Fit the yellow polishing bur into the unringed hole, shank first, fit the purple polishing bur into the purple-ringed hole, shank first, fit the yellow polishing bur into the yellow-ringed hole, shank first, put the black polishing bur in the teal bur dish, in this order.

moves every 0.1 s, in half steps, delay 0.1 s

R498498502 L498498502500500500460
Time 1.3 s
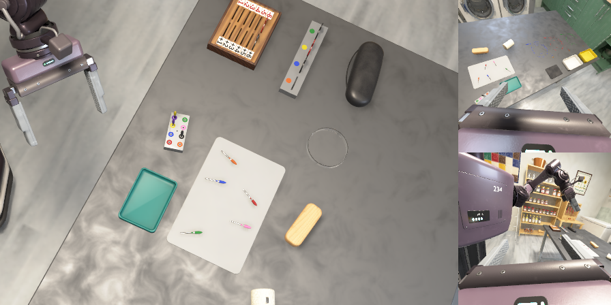C569 R372779319554507584582473449110e259777299 L470766355531573439417489445110e445740468

L504504506502500500460
R498500502 L510514514504502500460
L522528524506506502500
L534540534508508502460
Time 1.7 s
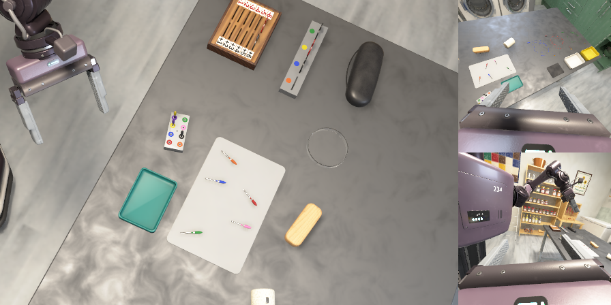C569 R372779319554507584582473449110e259777299 L472769357530575441417490446097e445740468

L544550542512508502460
L551558547514510502460
L553564551516510504460
L555564553514510504466
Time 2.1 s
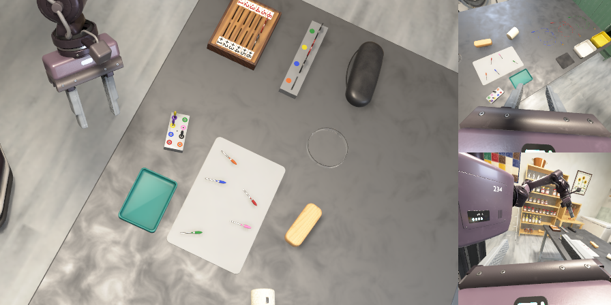C569 R372779319554507584582473449110e259777299 L482781366524581446413493451040e440741472

L555564551512508502500
L555564551512508502500
L553566551512508502500
L553566549514508502500
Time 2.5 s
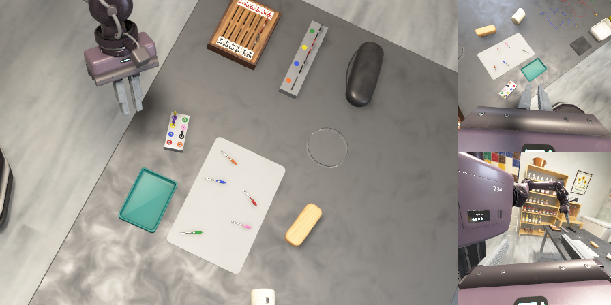C569 R372779319554507584582473449110e259777299 L495795377518586453410495457013e439739472

L551566547514510502500
L551570547514510502500
L546570545516510502500
L542570544518512502500
